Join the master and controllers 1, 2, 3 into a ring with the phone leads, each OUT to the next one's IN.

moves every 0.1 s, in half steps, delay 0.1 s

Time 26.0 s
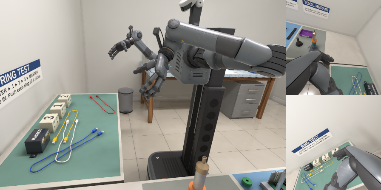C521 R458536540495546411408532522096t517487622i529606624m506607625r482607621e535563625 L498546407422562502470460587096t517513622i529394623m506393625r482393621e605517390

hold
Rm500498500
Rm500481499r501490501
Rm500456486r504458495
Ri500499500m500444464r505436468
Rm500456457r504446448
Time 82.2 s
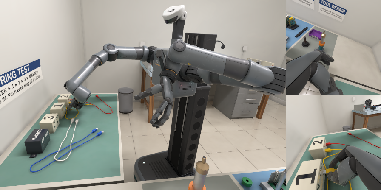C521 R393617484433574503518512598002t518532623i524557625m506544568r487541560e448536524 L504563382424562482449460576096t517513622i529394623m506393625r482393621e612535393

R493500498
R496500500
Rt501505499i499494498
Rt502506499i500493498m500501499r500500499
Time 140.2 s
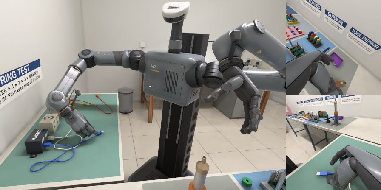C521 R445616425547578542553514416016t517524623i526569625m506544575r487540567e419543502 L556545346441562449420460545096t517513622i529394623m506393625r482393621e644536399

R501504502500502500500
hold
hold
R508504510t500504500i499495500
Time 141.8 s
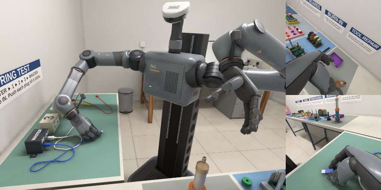C521 R448622429547578542552514416003t518530625i524555625m506544575r487540566e419544506 L556546346441562449420460545096t517513622i529394623m506393625r482393621e644536399

R501494502500498500500t500512497i499492497m500500497r500500497
R500484500500496500500m500500497r500500497
R497476499502486499500t501510497m500500497r500500497 L500500500
R496474500503476497500t502506498i499494498m500500497
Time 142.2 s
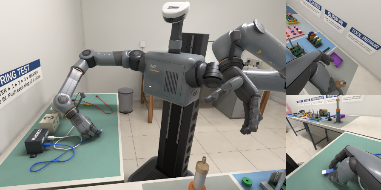C521 R448620429546578543554515417001t516532624i524555625m506544571r487541562e419543506 L556546346441562449420460545096t517513622i529394623m506393625r482393621e644536399

R494476500509470495500t503506499i500495498m500500497r500501498
R492478501512466493500e499498441
R490480502516466492500m500500499r500501500
R488482502519466493500
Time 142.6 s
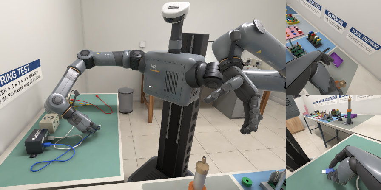C521 R446614430537572558572517433001t517532624i524556625m506544567r487541560e419543497 L556546346441562449420460545096t517513622i529394623m506393625r482393621e644536399

R487486505519466495500
R485486506518466497500i499493498m500500501
R483488506516466498500t501508498i499492497
R481488507514464497500t501507498i499493498
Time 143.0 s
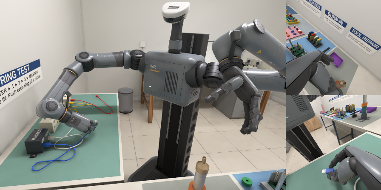C521 R442611432522562575587521456001t517532624i524556625m506544568r487542561e421544484 L556546346441562449420460545096t517513622i529394623m506393625r482393621e644536399

R481488511508462499500t501506498
R479488512503462501500t502507498
R479492512501462502500t502506499
R480494514501462502500
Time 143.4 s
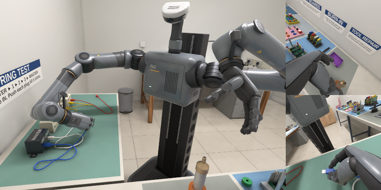C521 R437608435501558582596523483001t517532624i524556625m506544568r487542561e423544475 L556546346441562449420460545096t517513622i529394623m506393625r482393621e644536399

R478494515502460499500
R477494513500460500500e507474480
R477496513500460500500e509464479
R478498515500462500500e512456476
